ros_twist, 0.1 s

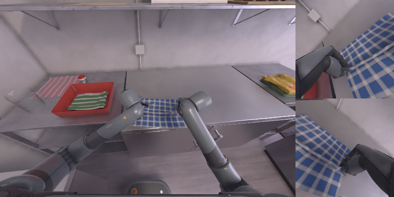R 508 -203 59, -3 0 -100, 100 -6 -3, 0, tips 15 39 124, 24 51 125, 6 51 125, -13 48 121. L 527 60 56, -2 1 -100, -100 5 2, 0, tips 15 -39 123, 24 -51 125, 6 -52 125, -13 -47 121. Base. Head 0 46. Camera 130 0 558, 70 0 -72, 0 -100 0

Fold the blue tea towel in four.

right_twist: {linear: {x: 0.000, y: 0.000, z: 0.000}, angular: {x: 0.00, y: 0.00, z: 0.00}}
right_gripper: {position: 0.000}
right_thumb: {thumb_x: 0.000, thumb_y: 0.000, thumb_z: 0.000}
right_index: {index_x: 0.000, index_y: 0.000, index_z: 0.000}
right_middle: {middle_x: 0.000, middle_y: 0.000, middle_z: 0.000}
right_ring: {ring_x: 0.000, ring_y: 0.000, ring_z: 0.000}
left_twist: {linear: {x: 0.000, y: 0.001, z: -0.005}, angular: {x: 0.00, y: 0.00, z: 0.00}}
left_gripper: {position: 0.000}
left_thumb: {thumb_x: 0.000, thumb_y: 0.000, thumb_z: 0.000}
left_index: {index_x: 0.000, index_y: 0.000, index_z: 0.000}
left_middle: {middle_x: 0.000, middle_y: 0.000, middle_z: 0.000}
left_ring: {ring_x: 0.000, ring_y: 0.000, ring_z: 0.000}
cmd_vel: {linear: {x: 0.000, y: 0.000}, angular: {z: 0.00}}
head: {pan: 0.00, tilt: 0.00}
